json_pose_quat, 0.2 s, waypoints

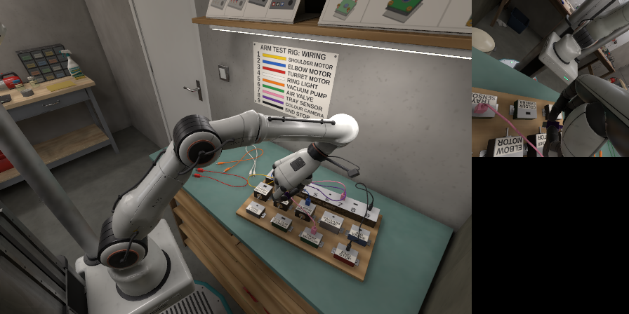R 578 -85 106, 6 22 -97, -98 19 -2, 0, tips 18 51 154, 25 82 158, 9 64 89, -14 62 80, -32 60 72. Base. Camera 159 -499 731, 38 70 -60, 85 -52 -7
{"arm": {"position": [0.578, -0.085, 0.106], "rotation": [0.093, -0.634, 0.765, 0.065], "gripper": 0.000, "thumb": [0.018, 0.051, 0.154], "index": [0.025, 0.082, 0.158], "middle": [0.009, 0.064, 0.089], "ring": [-0.014, 0.062, 0.080], "little": [-0.032, 0.060, 0.072]}, "base": [0.000, 0.000, 0.000]}

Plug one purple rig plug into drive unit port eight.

{"arm": {"position": [0.596, -0.070, 0.137], "rotation": [-0.049, -0.753, 0.653, -0.070], "thumb": [0.025, 0.072, 0.143], "index": [0.030, 0.062, 0.145], "middle": [0.009, 0.064, 0.088], "little": [-0.032, 0.061, 0.071]}}
